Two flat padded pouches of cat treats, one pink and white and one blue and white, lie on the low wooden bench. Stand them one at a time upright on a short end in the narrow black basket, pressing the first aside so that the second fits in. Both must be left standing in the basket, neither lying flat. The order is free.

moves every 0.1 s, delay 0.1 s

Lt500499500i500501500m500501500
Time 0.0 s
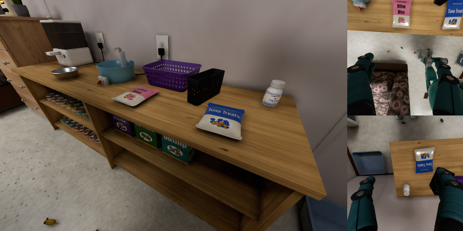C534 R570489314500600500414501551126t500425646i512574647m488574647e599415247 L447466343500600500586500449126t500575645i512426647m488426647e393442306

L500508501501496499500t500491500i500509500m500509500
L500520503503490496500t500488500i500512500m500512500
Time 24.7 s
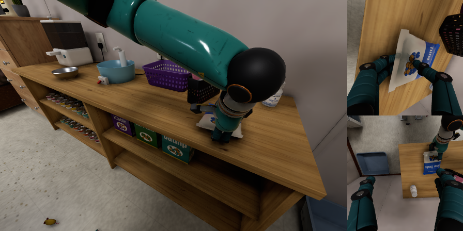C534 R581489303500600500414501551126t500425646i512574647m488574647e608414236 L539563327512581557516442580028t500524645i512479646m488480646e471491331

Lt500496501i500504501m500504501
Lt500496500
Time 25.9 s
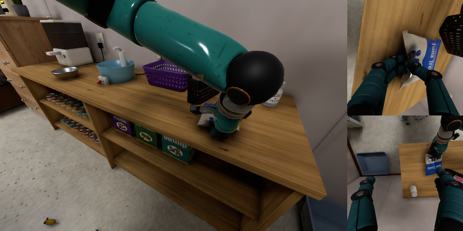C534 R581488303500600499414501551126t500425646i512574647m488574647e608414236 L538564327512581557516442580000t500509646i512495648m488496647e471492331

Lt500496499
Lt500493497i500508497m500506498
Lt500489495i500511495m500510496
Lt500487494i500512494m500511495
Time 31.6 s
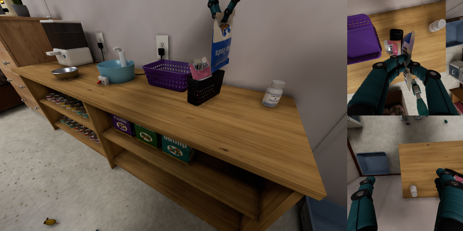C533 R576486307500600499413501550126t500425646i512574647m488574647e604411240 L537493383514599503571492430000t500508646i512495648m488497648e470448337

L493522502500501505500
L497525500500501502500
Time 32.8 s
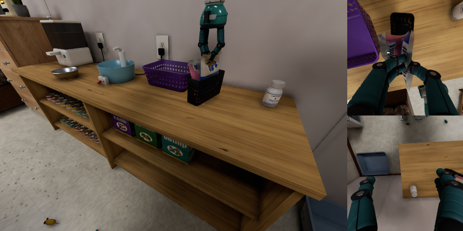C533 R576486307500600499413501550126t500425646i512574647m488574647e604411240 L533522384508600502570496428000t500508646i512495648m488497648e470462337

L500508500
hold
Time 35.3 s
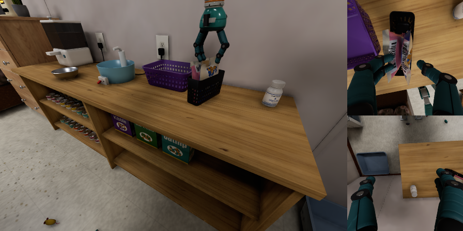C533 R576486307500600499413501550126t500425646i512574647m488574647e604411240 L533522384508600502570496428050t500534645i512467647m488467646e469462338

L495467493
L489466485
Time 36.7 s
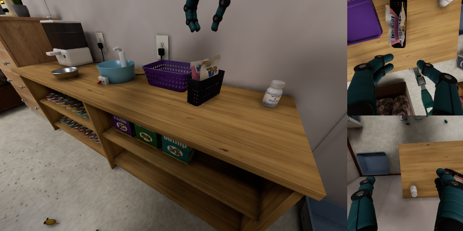C534 R581489303500600499414501551126t500425646i512574647m488574647e608414236 L527501364507600502569496427050t500534645i512467647m488467646e453451337

hold
hold
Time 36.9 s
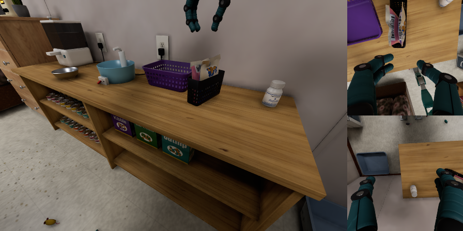C534 R581489303500600499414501551126t500425646i512574647m488574647e608414236 L527501364507600502569496427050t500534645i512467647m488467646e453451337

hold
hold
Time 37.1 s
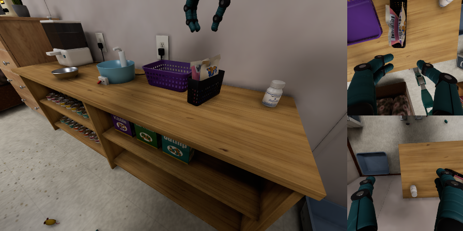C534 R581489303500600499414501551126t500425646i512574647m488574647e608414236 L527501364507600502569496427050t500534645i512467647m488467646e453451337

done
